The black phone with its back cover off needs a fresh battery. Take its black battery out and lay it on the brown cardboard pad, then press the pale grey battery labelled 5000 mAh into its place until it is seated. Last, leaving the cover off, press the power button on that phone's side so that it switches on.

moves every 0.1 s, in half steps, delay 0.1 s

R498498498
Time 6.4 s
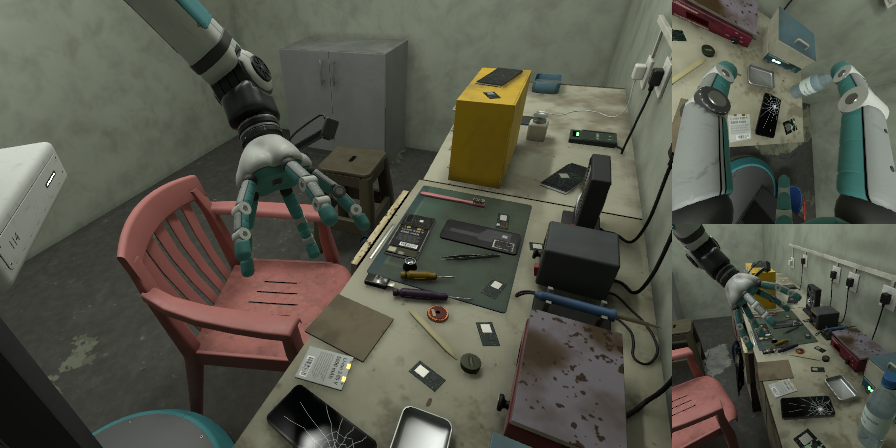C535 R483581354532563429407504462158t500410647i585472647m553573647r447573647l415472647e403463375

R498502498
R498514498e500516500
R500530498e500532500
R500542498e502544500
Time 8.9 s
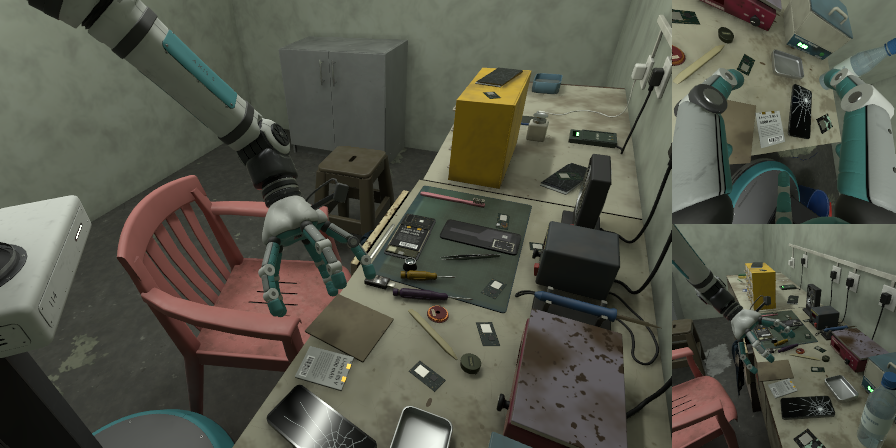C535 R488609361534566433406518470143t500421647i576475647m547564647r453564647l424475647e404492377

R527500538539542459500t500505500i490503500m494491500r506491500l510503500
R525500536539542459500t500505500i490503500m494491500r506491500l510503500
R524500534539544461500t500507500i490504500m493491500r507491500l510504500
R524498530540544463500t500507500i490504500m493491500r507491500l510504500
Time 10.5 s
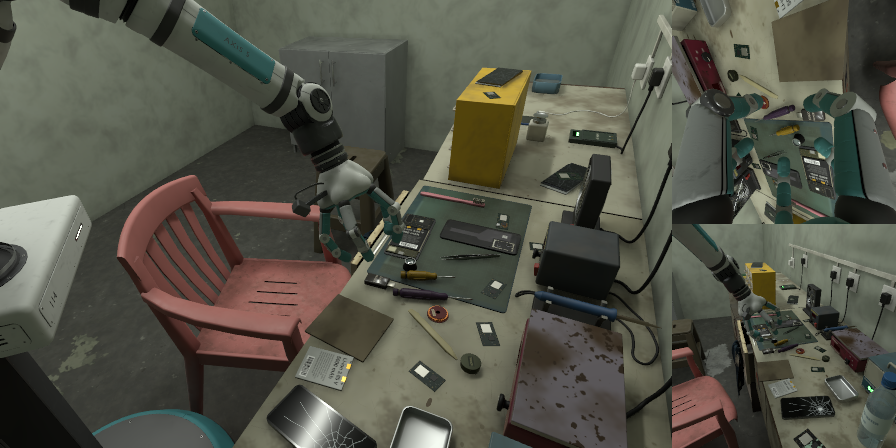C535 R509611392539587469522524595084t500449647i547485647m529540647r471540647l453485647e409496380

R520502527535558482500
R520502525533560484500
R518502525531560486500
R518502527531560488500
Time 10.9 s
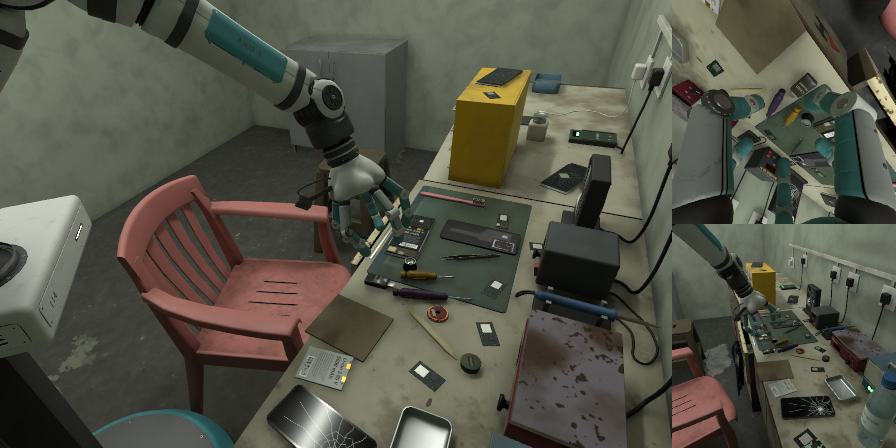C535 R515612399537589474567493574085t500449647i548485647m530541647r470541647l452485647e413500382

R518502525531562488500
R520502525529562488500
R520502523527562490500
R518502523528564492500
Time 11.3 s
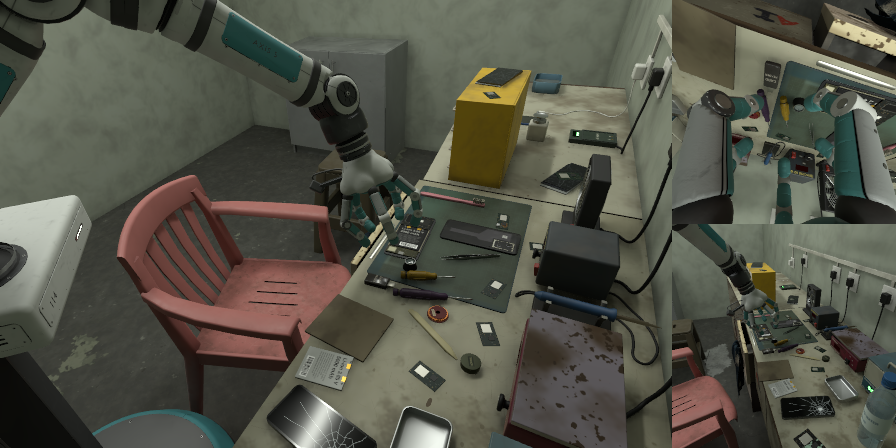C535 R518612404534591478589476538085t500449647i548485647m530541647r470541647l452485647e416503384

R518502523526564492500
R518504523526564492500
R516506523524566494500
R518504521524566496500
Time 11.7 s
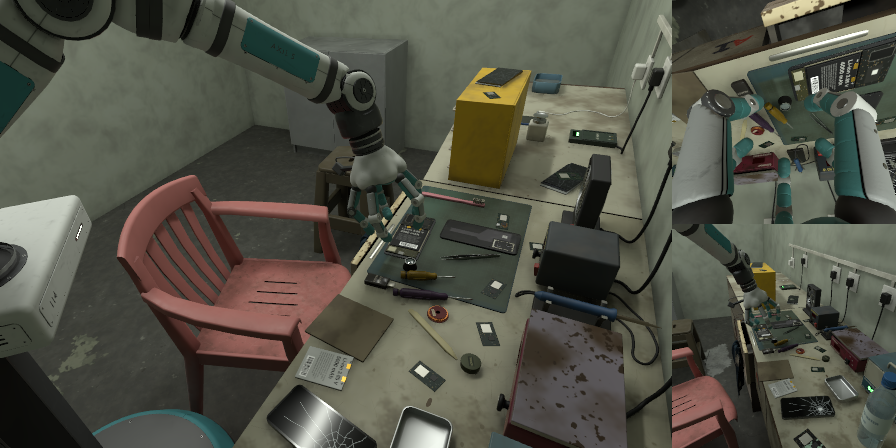C535 R522614410529594480594468487085t500449647i548485647m530541647r470541647l452485647e421508386

R518504521522566498500
R516506521520566499500
R516508521520566499500
R515508519518566499500
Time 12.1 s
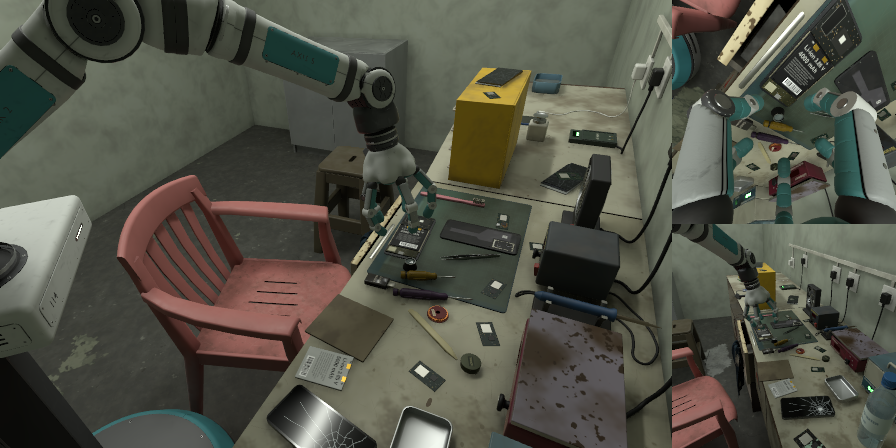C535 R526615415521596483574473439085t500449647i548485647m530541647r470541647l452485647e426516388

R515508517518568501500
R515510519518568503500
R515512517516568505500
R513514515514568505500
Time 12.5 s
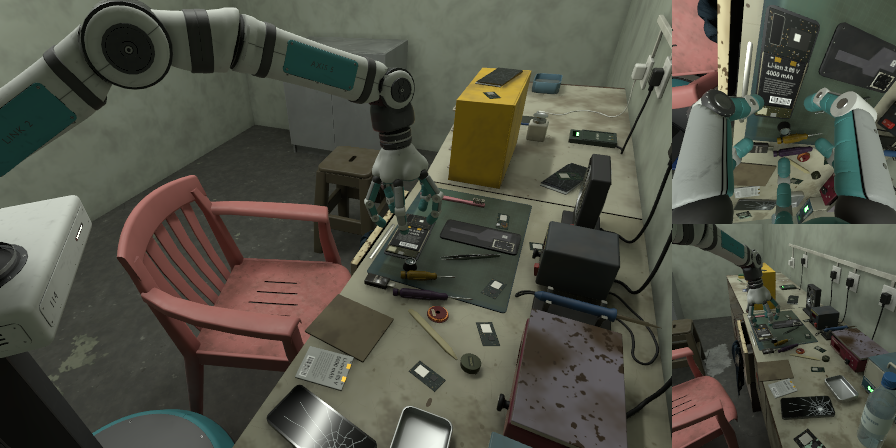C535 R530618421511599488528485405085t500449647i548485647m530541647r470541647l452485647e433528390

R511516515514568505500
R511518515512566505500
R509522511512562505500
R507524508510554505500
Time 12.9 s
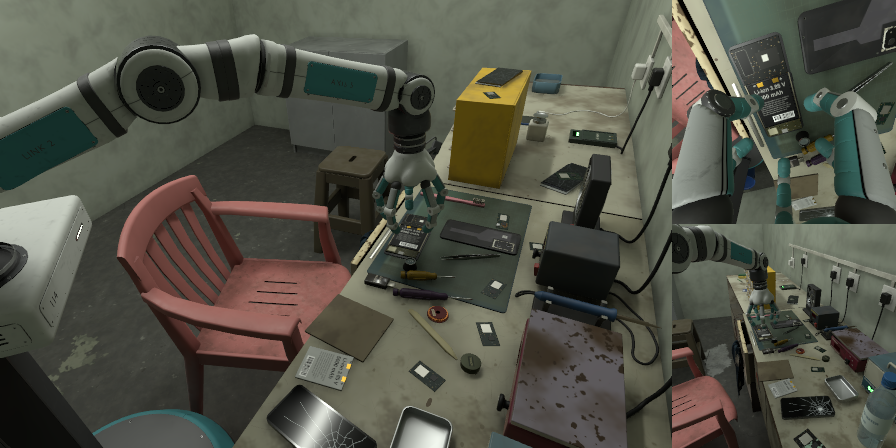C535 R532622425502600494478495402085t500449647i548485647m530541647r470541647l452485647e438541391

R504522502506534504500
R502522500502514502500
R498514500
hold
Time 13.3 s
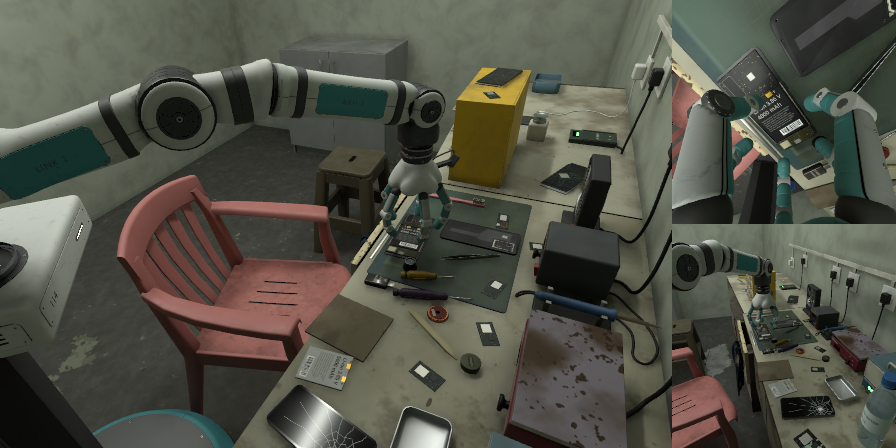C535 R533627426499600498458497409085t500449647i548485647m530541647r470541647l452485647e440547391

R498498498500500500500
hold
R498498496
hold
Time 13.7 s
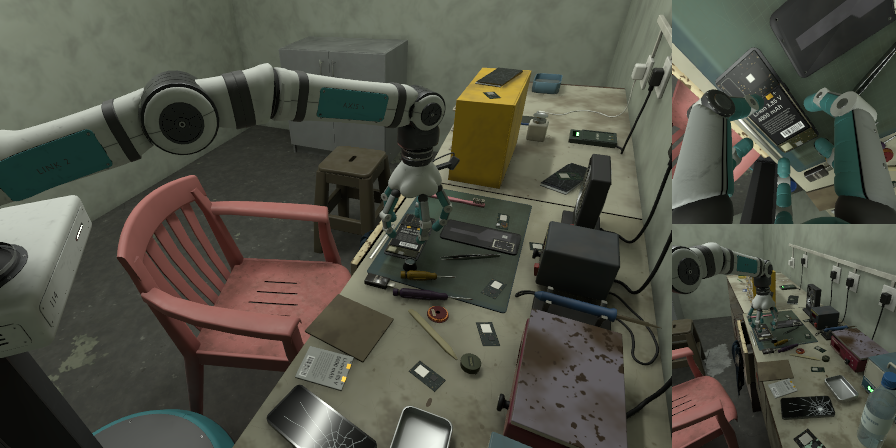C535 R533628426499600498458497409085t500449647i548485647m530541647r470541647l452485647e440548391

hold
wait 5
R498496496
R496496494
hold
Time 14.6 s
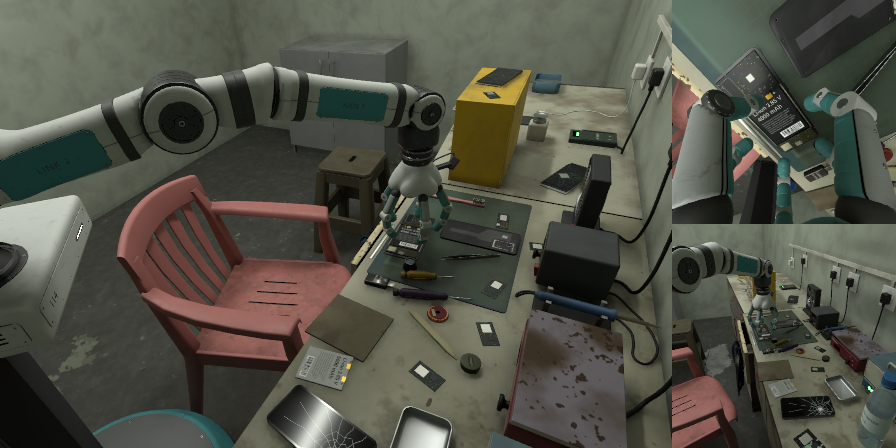C535 R533628426499600498458497409085t500449647i548485647m530541647r470541647l452485647e440548391

hold
hold
R494508498t500502500i498500500m499498500r501499500l502500500
R490518499t500504499i495502499m497496499r503496499l505502499
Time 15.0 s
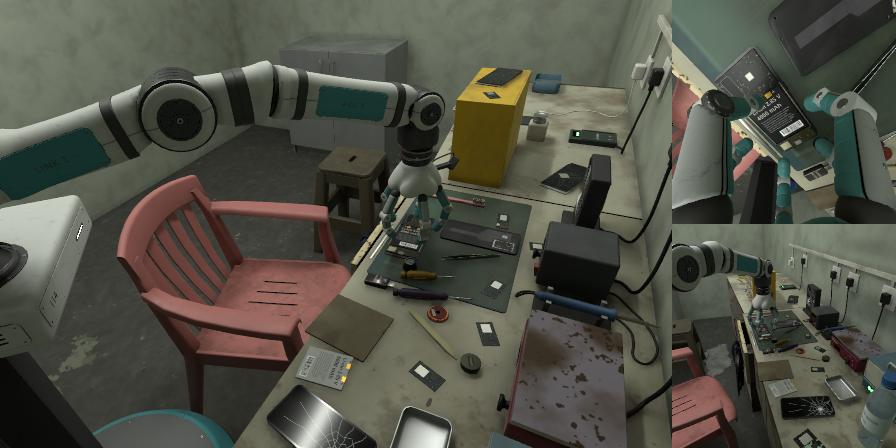C535 R533628426499600498458497409085t500450647i548485647m530541647r470541647l452485647e440546391

R490522499502502500500t500502500i499500500m499499500r501499500l501500500
R492520497
R494514496t500499500
R496510498
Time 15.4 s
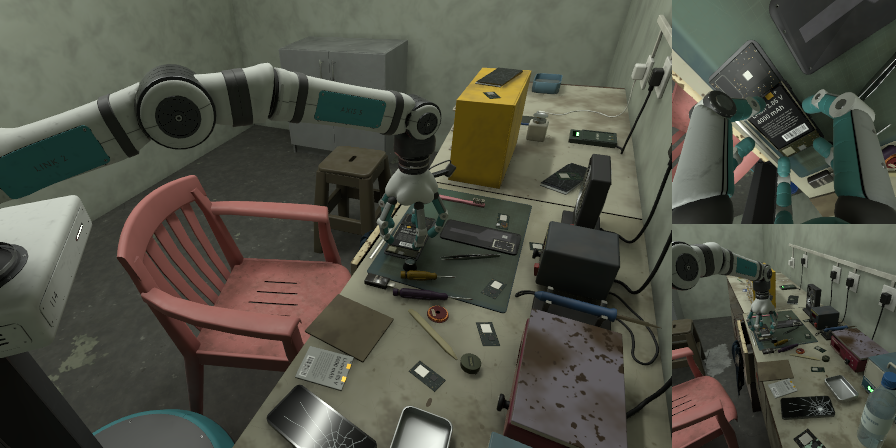C535 R532632426499600498457498410080t500452647i546485647m528539646r472539646l454485647e440546391

R498510498
R498510498
R498512496
R498516496500500500500
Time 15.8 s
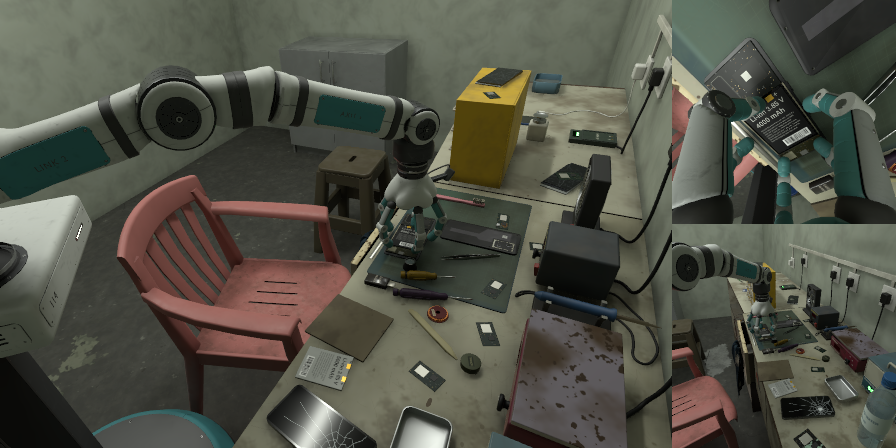C535 R531634426499600499457498410081t500452646i546485647m528539647r472539647l454485647e440546391

R498520496500500500500t500499501
R498524496
Rm501499501
R496526494t500498501r501499501
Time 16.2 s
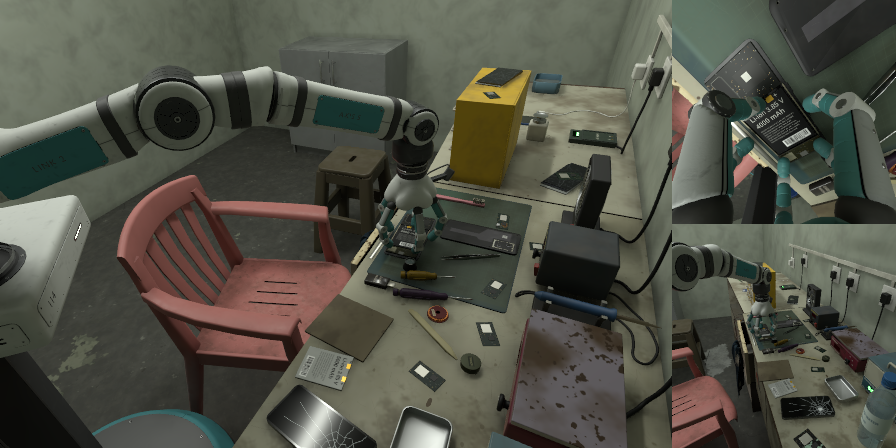C535 R532634426500600499457499410081t500453646i546485647m528540646r471540646l454485647e440547391

hold
hold
Rt500510501
hold
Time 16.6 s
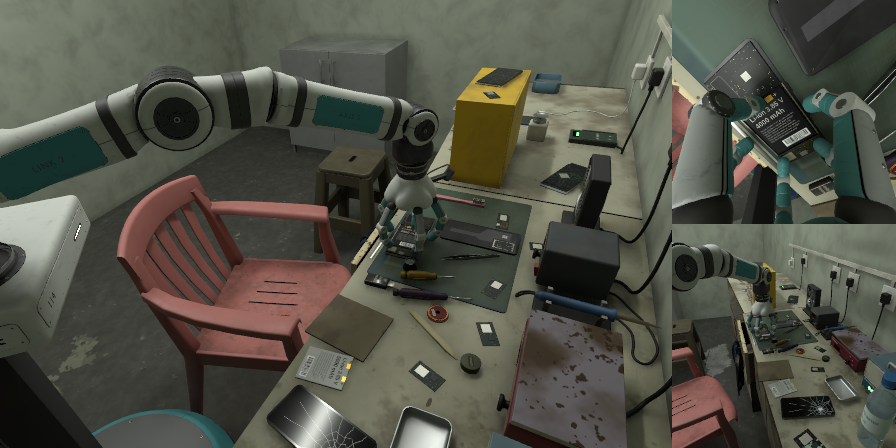C535 R532634426500600499457499410081t500452646i546485647m528539646r471539646l454485647e440546391

R496526496500500502500
hold
hold
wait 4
R495524492504500500500
